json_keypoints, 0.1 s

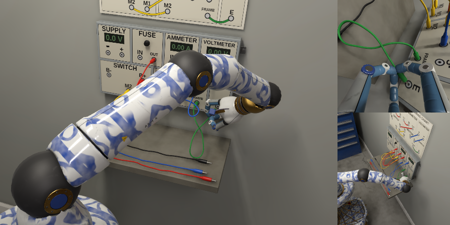R 665 -182 935, 41 65 -64, 80 7 59, 0, tips 0 0 132, 10 6 133, -10 6 132. Base. Camera -290 -312 1456, 85 25 -47, 30 -95 5
{"arm": {"points": [615.9, -260.0, 1011.6, 657.1, -183.0, 928.7, 673.2, -181.5, 940.5], "thumb": [0.0, -0.1, 132.5], "index": [9.8, 6.5, 132.6], "middle": [-10.0, 6.2, 132.1]}, "base": [0.0, 0.0, 0.000]}

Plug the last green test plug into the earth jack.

{"arm": {"points": [620.4, -259.8, 1010.3, 661.3, -182.6, 927.4, 677.4, -181.1, 939.2], "thumb": [0.0, 3.1, 130.2], "index": [6.4, 3.4, 129.4], "middle": [-6.4, 3.9, 129.9]}, "base": [0.1, 0.0, 0.000]}
